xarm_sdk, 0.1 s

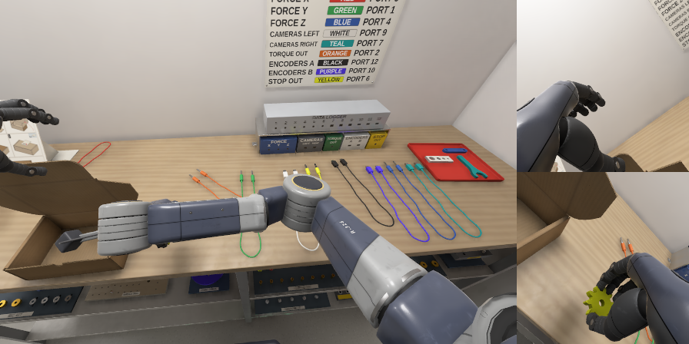R 393 206 1004, 0 0 -100, 98 21 0, 35, tips 16 21 124, 21 70 125, 4 72 125, -12 65 122, -27 67 109. L 450 360 1246, 64 -11 -76, -75 13 -65, 80, tips 15 1 124, 21 -94 126, 4 -94 125, -13 -94 122, -27 -94 107. Base. Head -5 44. Camera 115 -5 1470, 71 -6 -70, -9 -100 0
right.set_servo_cartesian([392.8, 206.1, 1004.3, -179.9, 0.0, 101.9])
right.set_gripper_position(309)
right.move_thumb(16.2, 21.1, 124.2)
right.move_index(21.2, 70.1, 125.0)
right.move_middle(4.2, 71.9, 125.2)
right.move_ring(-12.4, 65.0, 121.8)
right.move_little(-27.5, 67.2, 109.0)
left.set_servo_cartesian([449.6, 360.2, 1246.2, -139.8, 0.0, -100.2])
left.set_gripper_position(704)
left.move_thumb(15.0, 0.7, 124.1)
left.move_index(21.4, -93.8, 125.6)
left.move_middle(4.2, -93.9, 125.1)
left.move_ring(-12.9, -94.2, 121.9)
left.move_little(-27.2, -94.1, 107.4)
base.move(0.0, 0.0, 0.0)
head.move(-5.0, 44.1)

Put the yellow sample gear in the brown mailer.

right.set_servo_cartesian([392.8, 206.7, 1004.1, -179.9, 0.0, 101.9])
right.set_gripper_position(179)
right.move_thumb(15.8, 35.1, 121.2)
right.move_index(20.9, 61.9, 123.2)
right.move_middle(3.5, 65.4, 123.4)
right.move_ring(-12.5, 64.8, 121.8)
right.move_little(-27.4, 67.1, 109.0)
left.set_servo_cartesian([449.4, 361.2, 1246.0, -139.8, 0.0, -100.2])
left.set_gripper_position(707)
left.move_thumb(15.1, 1.0, 124.1)
left.move_index(21.4, -94.0, 125.6)
left.move_middle(4.2, -94.1, 125.1)
left.move_ring(-12.9, -94.4, 121.9)
left.move_little(-27.6, -96.2, 107.2)
base.move(-2.6, 52.8, 0.1)
head.move(-5.2, 44.0)
